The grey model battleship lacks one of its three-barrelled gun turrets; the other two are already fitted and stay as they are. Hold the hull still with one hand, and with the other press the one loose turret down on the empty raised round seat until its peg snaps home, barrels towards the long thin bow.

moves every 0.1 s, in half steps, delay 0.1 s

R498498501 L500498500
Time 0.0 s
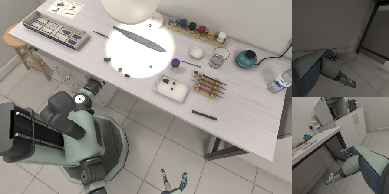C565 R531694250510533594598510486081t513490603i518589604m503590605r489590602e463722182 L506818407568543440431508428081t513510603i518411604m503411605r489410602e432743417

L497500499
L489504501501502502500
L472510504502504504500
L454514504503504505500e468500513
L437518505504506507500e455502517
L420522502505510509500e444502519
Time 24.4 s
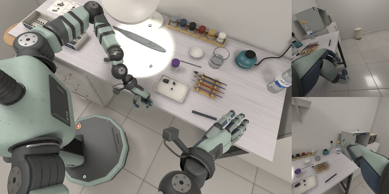C565 R540602285502569572597480516024t546587563i522618585m503629585r485622582e478597193 L498676324500584446402510514019t514483591i514440592m505463563r492466555e439620413

R501560579473484480500 L519450585516526491500t500500499i500501499
R500562577473484480500 L519450585518524491500t500497499i500504499m500500499r500500499e459468522
R500564575472484481500e548494556 L518454584518524491500t500500499i500501500m499500500r500500501
R497564574472484481500e548500560 L517458586519524492500t500497499i500503499m500500499r500501500
R494564574473482480500 L516462589521524493500t501500501i500498501m500501500r500500501
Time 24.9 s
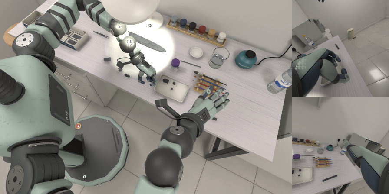C565 R541620305506585553588470537024t546587563i522618584m503629585r485622582e490595207 L503664347497592461409513538015t514481590i514443591m505463562r492466555e428611419

R494564574473482480500 L514466590522524490500m500500501
R493566572472484481500i500499500 L512476589522524490500t500501501m500500501
R489566572472484481500 L509486593525522491500
R486568571473482480500 L507498594525522491500
R486568567473482480500i501504495 L503508589525520491500
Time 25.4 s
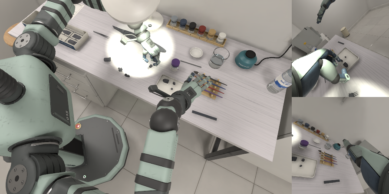C565 R539638324516594531574468559023t546587563i522616587m503629585r485622582e500594226 L507659373499598481420510559016t514481591i514441592m505463563r492466556e424604420

R487562559476486481500 L499516578523516492500
R486552551478488485500e516514568 L497518565520514494500
R487538534485490490500 L497514545516510496500
R493524520492494493500 L497508524510506497500
R495512507 L498504508506502499500
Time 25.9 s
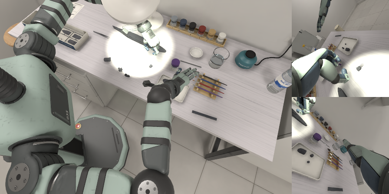C565 R537651336525595517564471571024t546587563i523618585m503629585r485622582e504596242 L507663389503600496428504569016t514481591i514441592m505463563r492466556e423603420

hold
R499498498500500500500
hold
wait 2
R497496495 L500498496
L499498494
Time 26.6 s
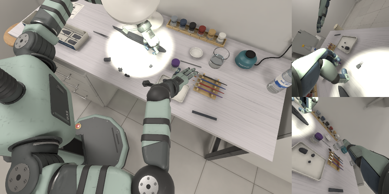C565 R537652336525595516564471571024t546587563i523618584m503629585r485622582e504596242 L507663390503600497428504569016t514481591i514441592m505463563r492466556e423602420

R498496496
hold
L499498498
Ri500502497
R498504496i499500500 L499502498e504512500
R498516496e501520502 L498516496e506524499
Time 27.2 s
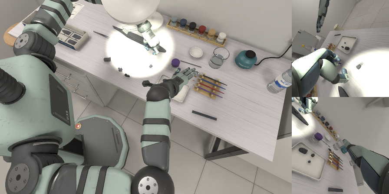C565 R537651336525595516564471571024t546587563i523618584m503629585r485622582e504596242 L507663389503600497428504569016t514481591i514441592m505463563r492466556e423602420

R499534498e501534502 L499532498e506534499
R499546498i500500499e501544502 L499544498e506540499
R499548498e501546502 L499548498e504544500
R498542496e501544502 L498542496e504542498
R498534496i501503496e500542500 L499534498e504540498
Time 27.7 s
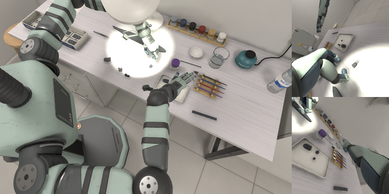C565 R537662336525595516564471571023t546587563i521616587m503629585r485622582e504607242 L507674389502600497428504569016t514481591i514441592m505463563r492466556e424614420

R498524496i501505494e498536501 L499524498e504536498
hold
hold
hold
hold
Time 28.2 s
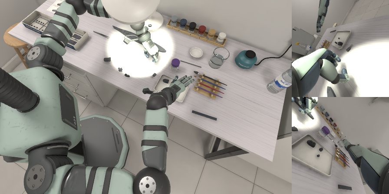C565 R537666336525595517564471571024t546587563i522618585m503629585r485622582e504611242 L507678389503600497428504569016t514481591i514441592m505463563r492466556e423618420

hold
L498500496t500502500i500498500
L497498495t499506500i499494500
L498498492t498509500i498491499
L497498490501502502500t499510502i499489502
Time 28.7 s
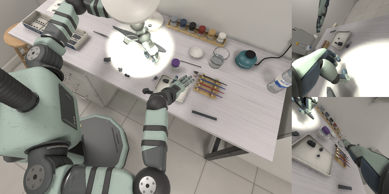C565 R537666336525595517564471571024t546587563i522618584m503629585r485622582e504611242 L507678389502600497428504569021t514484591i514438592m505463563r492466556e423618420

L496498488t499511506i499490506
L498498488503500501500t500511510i500489510
L497498486503500501500t500511511i500492511
L496500484502502504500t501512508i500489507
L494500485502502504500t501509503i500490502
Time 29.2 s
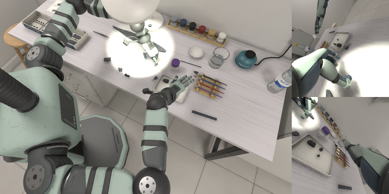C565 R537666336525595517564471571024t546587563i522618584m503629585r485622582e504611242 L507678386501600499428502570047t512501602i512420603m505463563r492466556e425617419

L497500486t500507500
L496500484503500501500t500505499
L496500484503502501500i500498500
L497500486504502503500
Ri500500499 L497502486
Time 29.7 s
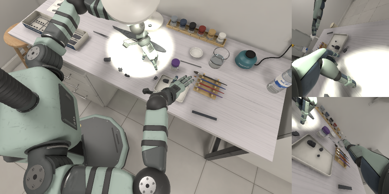C565 R537666336525595517564471571024t546587563i522619584m503629585r485622582e504611242 L506679383499600501429499571061t513511603i512411604m505463563r492466556e426617419

L494502485501500502500
L495504487501502502500
Ri501503496 L496504488
L497506490504502503500
L497506490
